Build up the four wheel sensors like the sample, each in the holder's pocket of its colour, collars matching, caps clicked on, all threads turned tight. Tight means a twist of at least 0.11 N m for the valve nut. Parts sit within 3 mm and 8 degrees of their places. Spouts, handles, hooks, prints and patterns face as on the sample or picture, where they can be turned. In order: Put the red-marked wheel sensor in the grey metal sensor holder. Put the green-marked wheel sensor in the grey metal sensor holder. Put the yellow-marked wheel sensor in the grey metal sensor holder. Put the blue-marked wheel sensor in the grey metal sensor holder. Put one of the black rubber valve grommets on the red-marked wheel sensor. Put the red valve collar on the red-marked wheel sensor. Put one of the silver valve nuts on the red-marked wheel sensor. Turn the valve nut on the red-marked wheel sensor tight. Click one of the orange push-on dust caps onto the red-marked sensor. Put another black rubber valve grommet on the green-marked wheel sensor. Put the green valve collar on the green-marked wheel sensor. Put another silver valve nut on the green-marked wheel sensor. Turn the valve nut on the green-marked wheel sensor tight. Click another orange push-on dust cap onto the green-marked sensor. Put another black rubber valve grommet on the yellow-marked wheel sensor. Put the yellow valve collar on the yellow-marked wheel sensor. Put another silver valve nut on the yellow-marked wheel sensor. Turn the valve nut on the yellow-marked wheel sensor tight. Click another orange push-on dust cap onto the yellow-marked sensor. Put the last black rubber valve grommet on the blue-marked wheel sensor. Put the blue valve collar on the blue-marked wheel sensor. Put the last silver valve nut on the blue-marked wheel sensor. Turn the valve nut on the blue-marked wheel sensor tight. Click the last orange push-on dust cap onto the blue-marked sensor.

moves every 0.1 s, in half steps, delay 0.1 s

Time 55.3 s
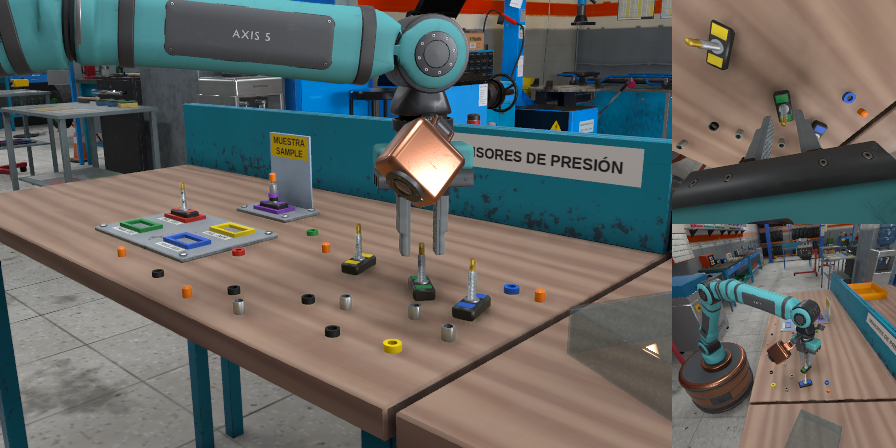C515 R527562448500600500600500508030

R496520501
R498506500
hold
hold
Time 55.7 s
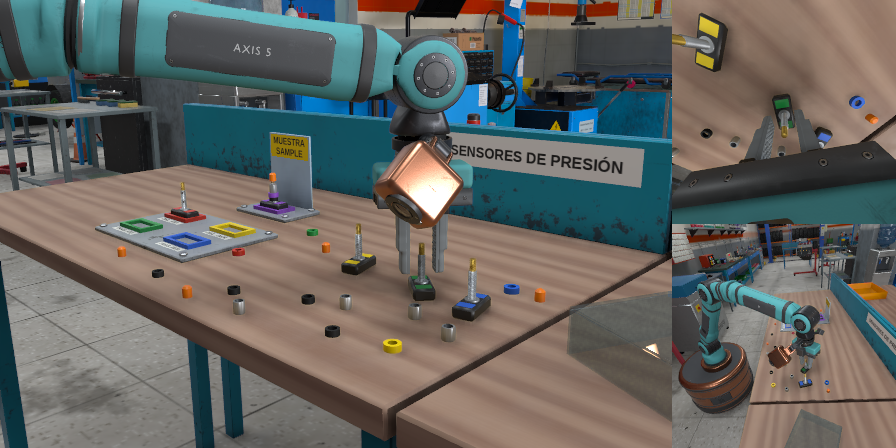C515 R527567448500600500600500508030

hold
R498498500500500500470
hold
hold
hold
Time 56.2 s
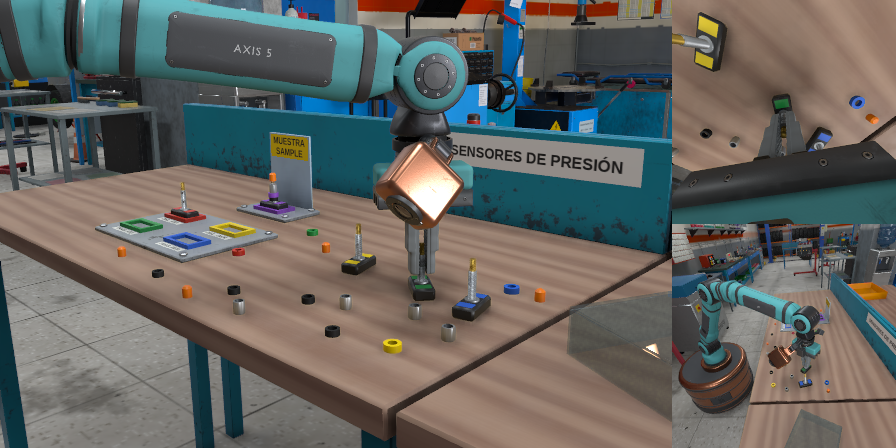C515 R527567448500600500600500508008

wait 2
R498490500
R496478501
R495456503500498500500
R491430506500496500500
R477414517500490500500
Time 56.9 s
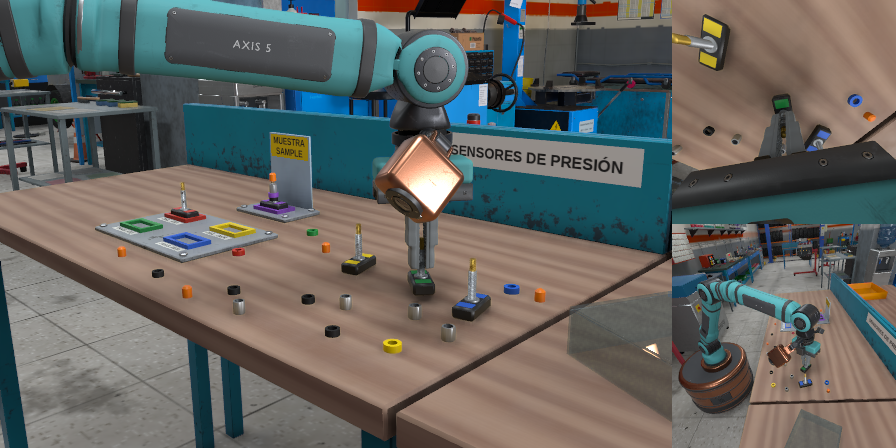C515 R526564448500600500600500508007

R452414536500486500500
R426428556500482500500
R407450573500482500500
R396468579500480500500
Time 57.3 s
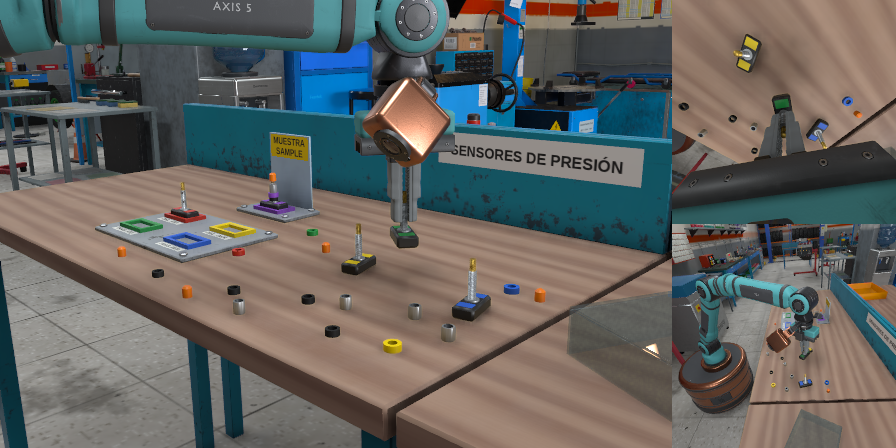C515 R520550453500600500599500516007

R392484582500480500500
R392494582500480500500
R392502582500480502500
R392506582500480502500
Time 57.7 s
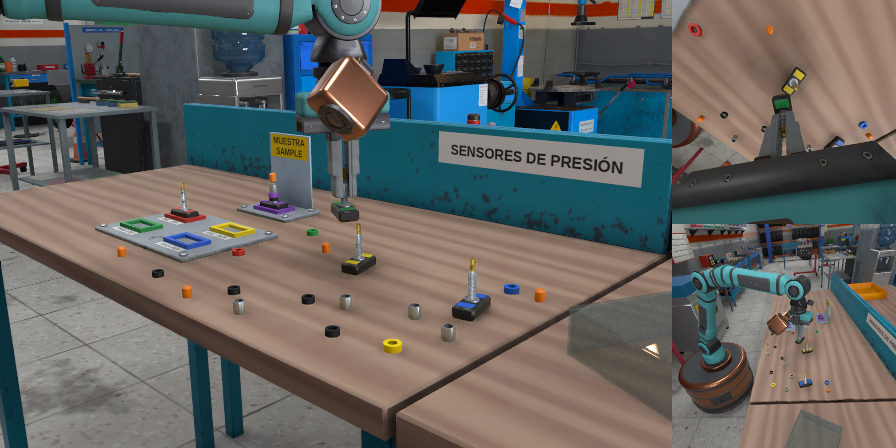C515 R501546467500600500596500527007

R394510581500480500500
R392510582502480500500
R392510582502480500500
R392510582500480502500
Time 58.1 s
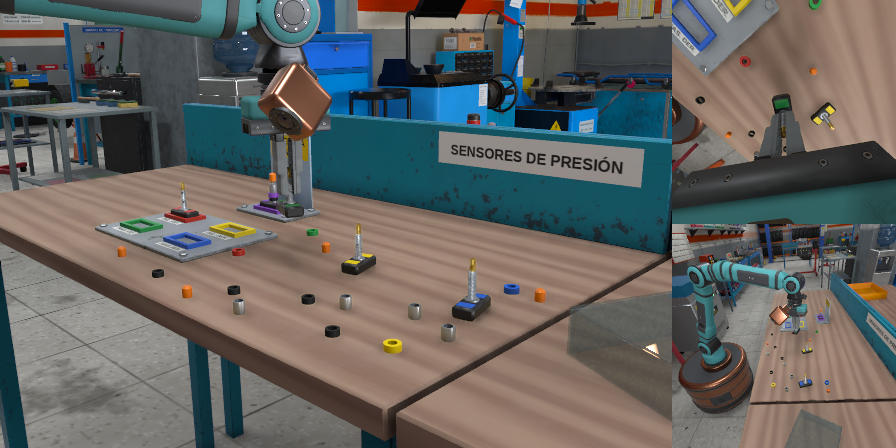C515 R485548480500600499593500538007

R394510581500480502500
R394512581500480502500
R394510579502480500500
R394510579502480500500
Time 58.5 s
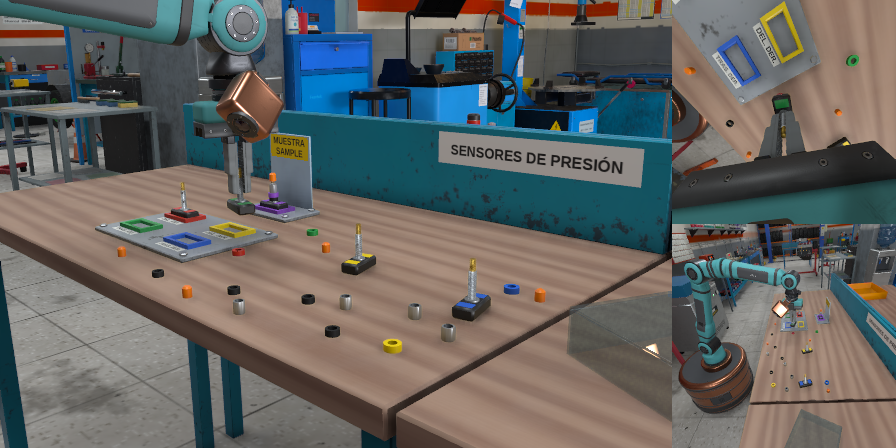C515 R466550494500600500587500549007

R394510579502480500500
R394512579500480502500
R392510580500480502500
R396510579500480502500
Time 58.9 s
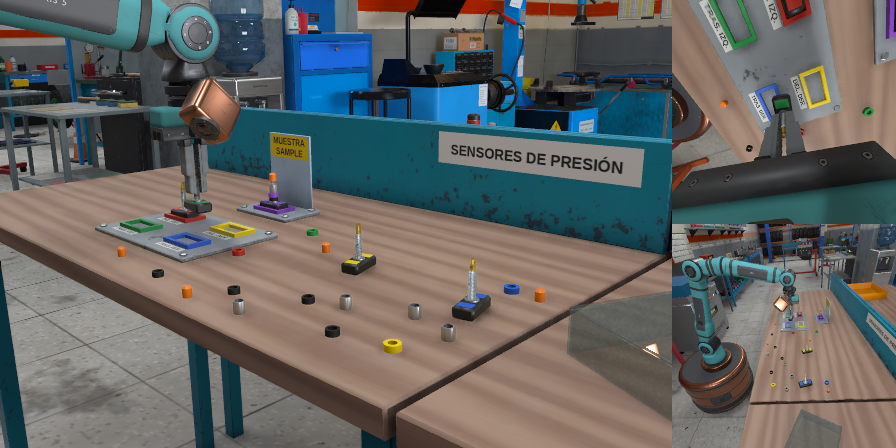C515 R445553510500600500580500560007

R401510576500482500500
R412510565502484500500
R426510554502486500500
R443512541502490502500
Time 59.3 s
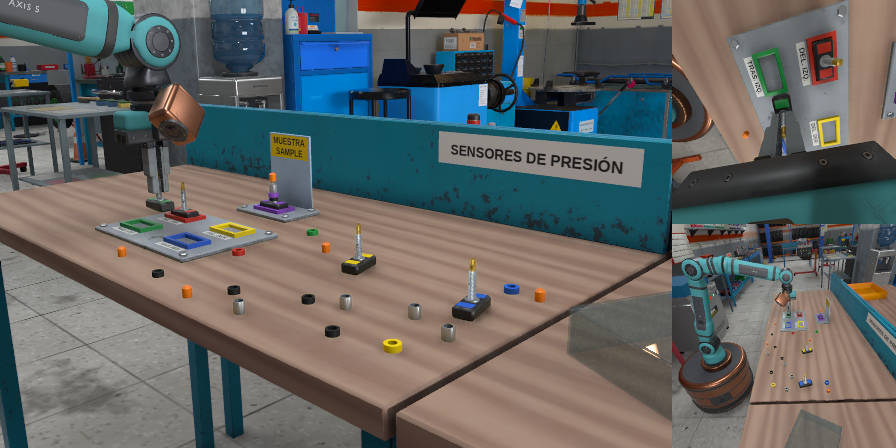C515 R429555522500600499573500568007

R461514529500492502500
R475514517
R486512509500496500500
R493510504
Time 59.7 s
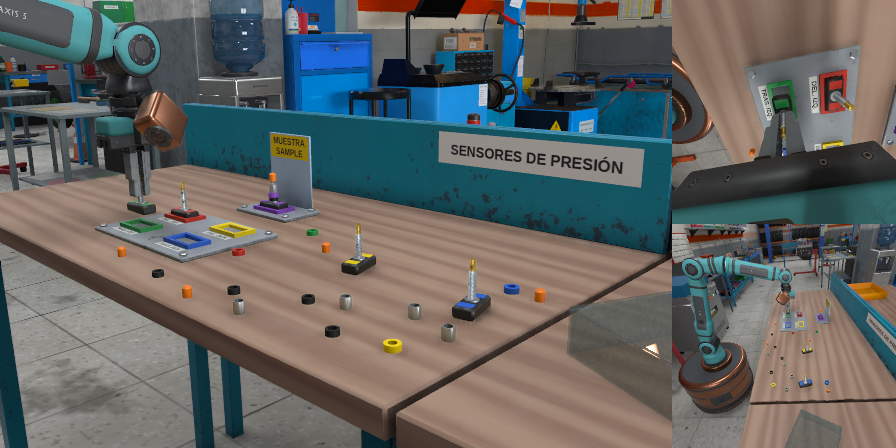C515 R419558530500600500568500573007

hold
hold
hold
hold
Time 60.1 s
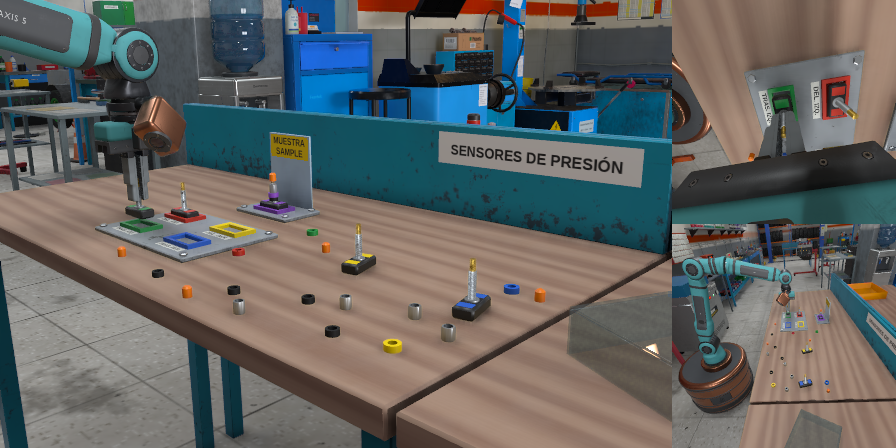C515 R418560530500600500568500574007

hold
R499498496
R501498494
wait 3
R498502498
R498508498
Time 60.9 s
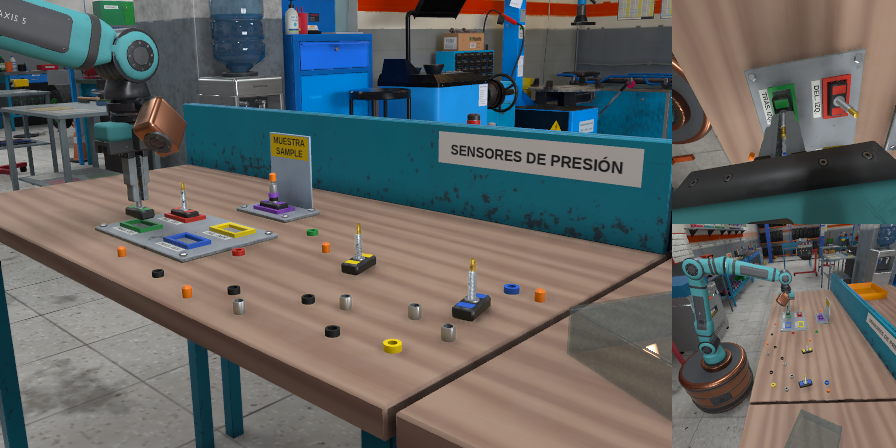C515 R418560530500600500568500574007

R498516498
R500518498
R500516498
R500512498
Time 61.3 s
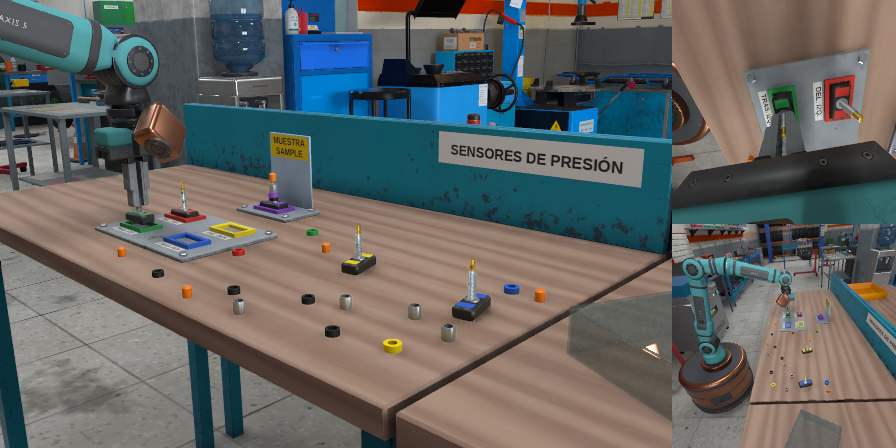C515 R418562530500600500568500574007

hold
hold
hold
hold
R498498498500500500523
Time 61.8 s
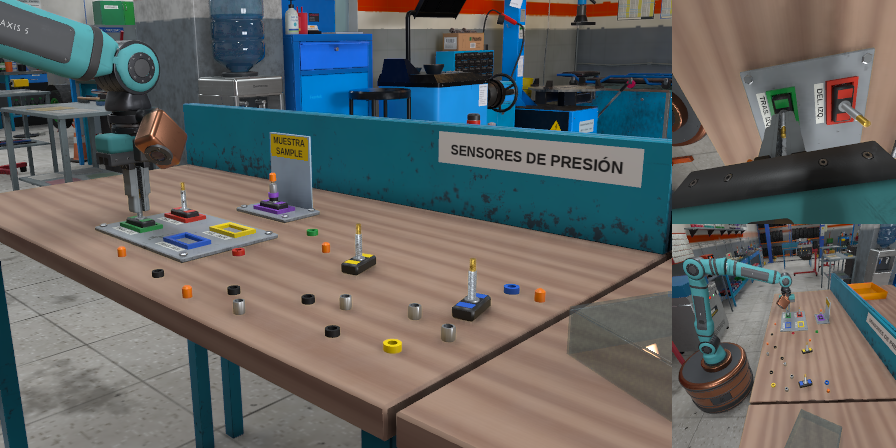C515 R418565530500600500568500574007

hold
hold
hold
R499490496
R499478496
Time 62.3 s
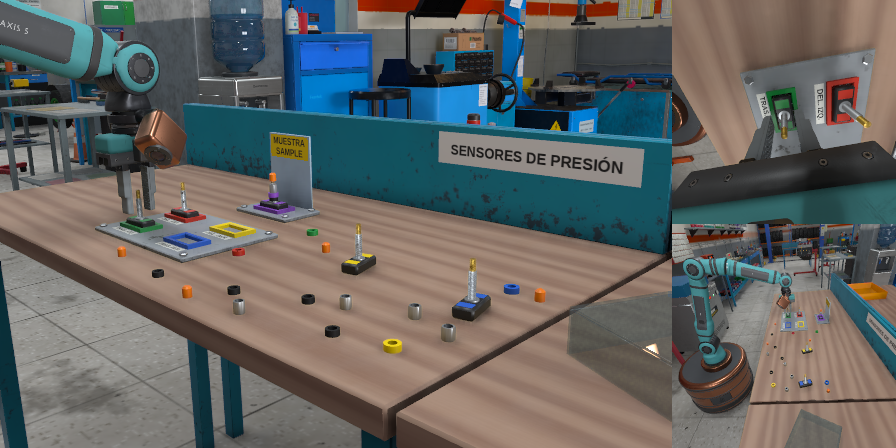C515 R418565530500600500568500574030

R500456498500502500500
R500432498
R509420494500504500500
R521424483502504500500
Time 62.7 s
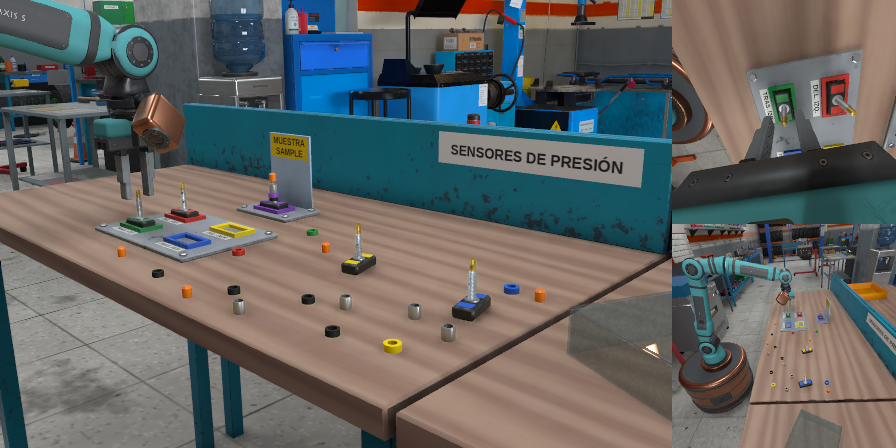C515 R418557530500600500568500573030

R546442466502506500500
R575462448500506500500
R597480435500508500500
R609494426500508500500
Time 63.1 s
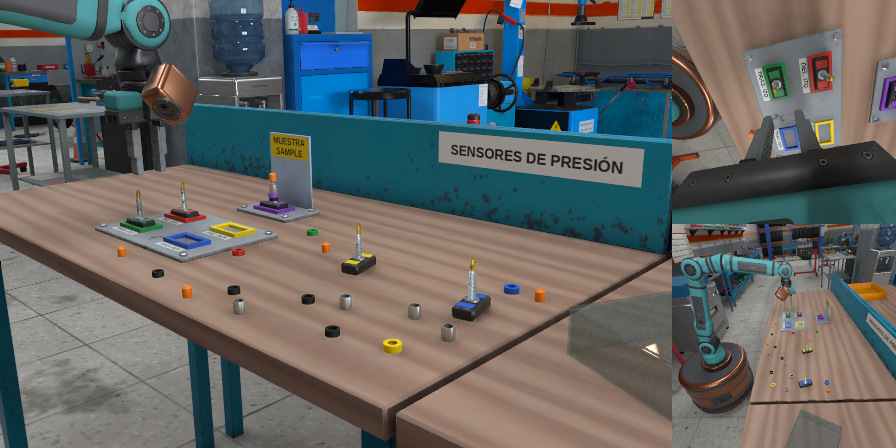C515 R427548524500600500571500571030

R611500424500510500500
R611502424500508500500
R611502424500510498500
R611504424500508498500
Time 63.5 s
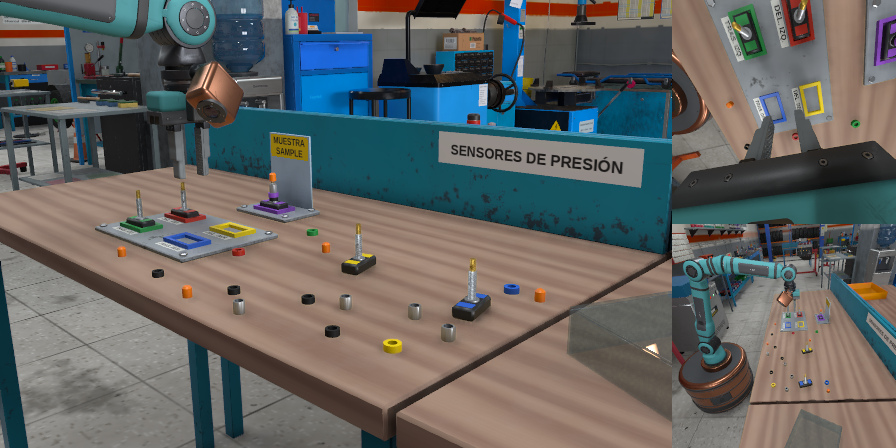C515 R445548513499600500574500567030

R611502424500508498500
R611504424500508498500
R611504426500510498500
R611504426500510498500
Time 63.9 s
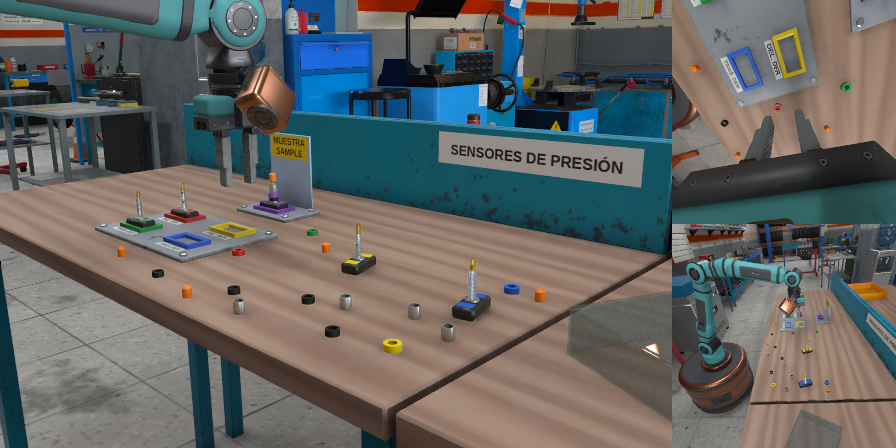C515 R467549499500600501578500563030

R611502426498510500500
R611502424498508500500
R607502427500508500500
R602504430500508498500
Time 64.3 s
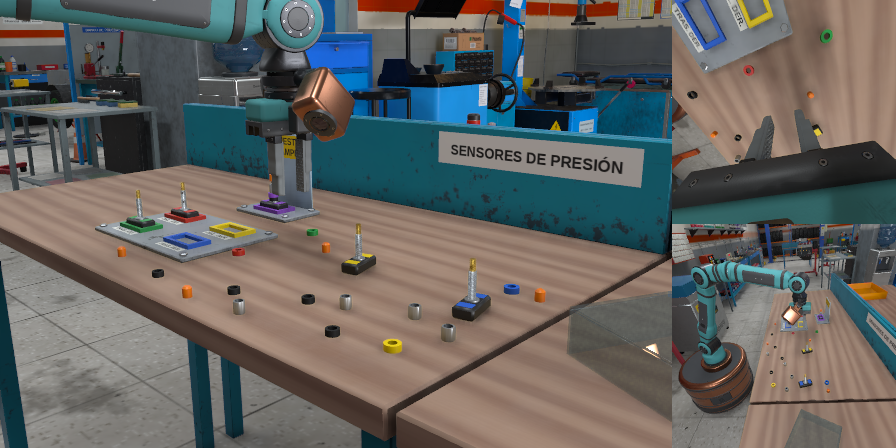C515 R485550488499600500581501559030

R589504438500508498500
R575506448500506498500
R557506461500504498500
R541510471500504498500
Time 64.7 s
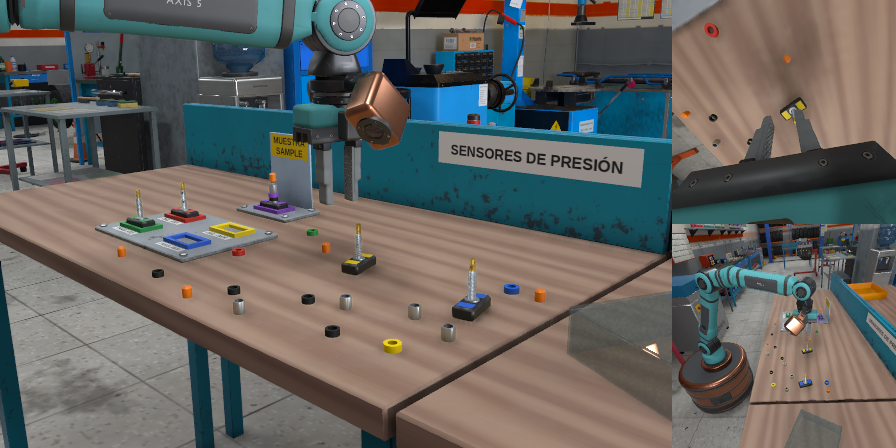C515 R503551476499600500584500555030

R525514483
R514514489
R505510495
R500504498500500500500
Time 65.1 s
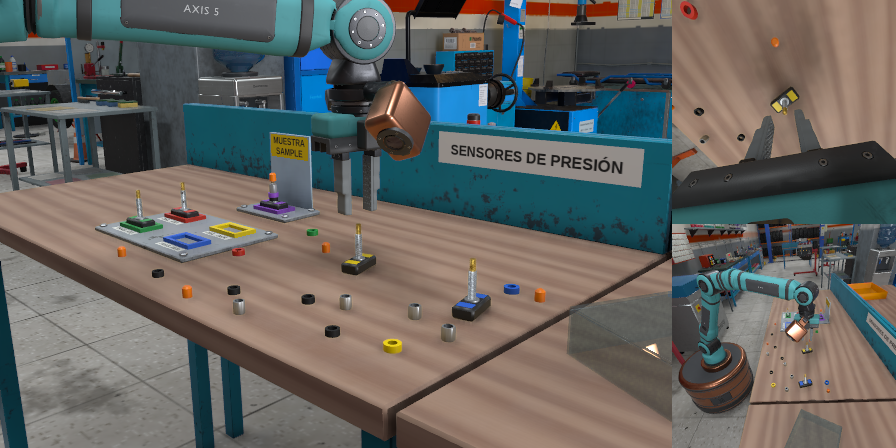C515 R508553473500600500584500554030

R498500500
hold
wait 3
R496498503
hold
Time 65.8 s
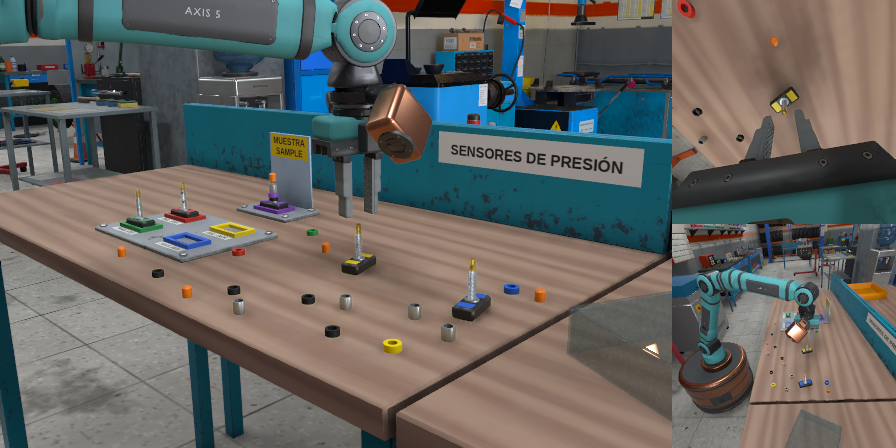C515 R508554472500600500584500554030

hold
R498496500
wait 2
R498508500
R500522498
